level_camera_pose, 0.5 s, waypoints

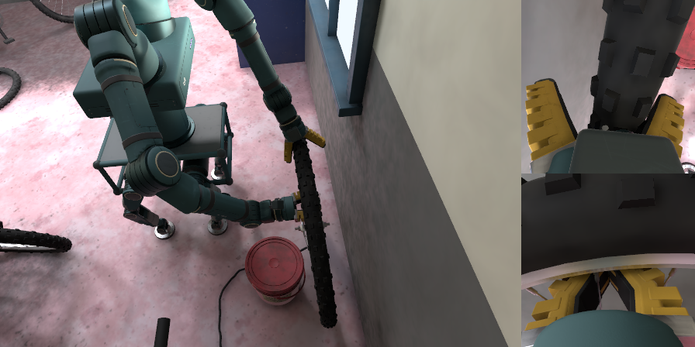R 84 821 525, 99 -12 4, 7 23 -97, 0. L 67 796 701, 40 82 -40, -92 37 -16, 81. Camera 1388, -7 78 62, 100 9 0
R521705381599488504507523403000 L517699425540582460408537484081

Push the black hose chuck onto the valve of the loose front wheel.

R531705382600496504505522403000 L509682434540582460408537484080
